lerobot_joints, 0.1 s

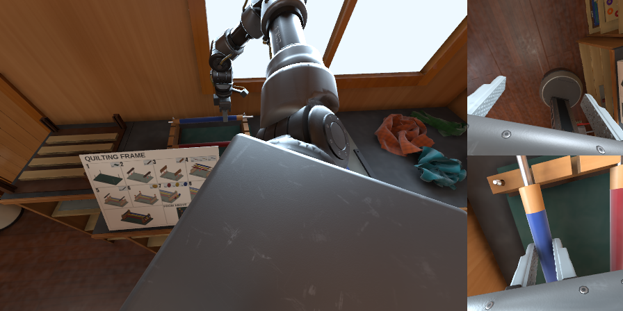R joints -50 117 3 91 -40 17 81, 400 -635 142, 0 0 -100, -52 86 0, 23. L joints 135 33 -131 94 -75 36 142, 538 331 418, 0 0 -100, 0 -100 0, 110. Torso joints 862. Base. Head -64 53. Camera 82 -69 700, 26 -54 -80, -90 -44 0
{"right_j1.pos": -49.8, "right_j2.pos": 117.5, "right_j3.pos": 3.1, "right_j4.pos": 91.1, "right_j5.pos": -40.0, "right_j6.pos": 16.7, "right_j7.pos": 81.1, "right_grip.pos": 21, "left_j1.pos": 135.3, "left_j2.pos": 32.7, "left_j3.pos": -130.8, "left_j4.pos": 93.7, "left_j5.pos": -75.2, "left_j6.pos": 35.8, "left_j7.pos": 142.0, "left_grip.pos": 100, "t1.pos": 862.2, "forward.pos": 0.0, "left.pos": 0.0, "turn_left.pos": 0.0, "pan.pos": -64.2, "tilt.pos": 52.7}

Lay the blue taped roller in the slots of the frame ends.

{"right_j1.pos": -50.1, "right_j2.pos": 117.6, "right_j3.pos": 3.2, "right_j4.pos": 90.9, "right_j5.pos": -39.9, "right_j6.pos": 16.7, "right_j7.pos": 81.2, "right_grip.pos": 0, "left_j1.pos": 135.3, "left_j2.pos": 32.8, "left_j3.pos": -130.8, "left_j4.pos": 93.8, "left_j5.pos": -75.2, "left_j6.pos": 35.8, "left_j7.pos": 142.1, "left_grip.pos": 100, "t1.pos": 862.2, "forward.pos": -0.1, "left.pos": 0.0, "turn_left.pos": 0.0, "pan.pos": -64.1, "tilt.pos": 52.7}
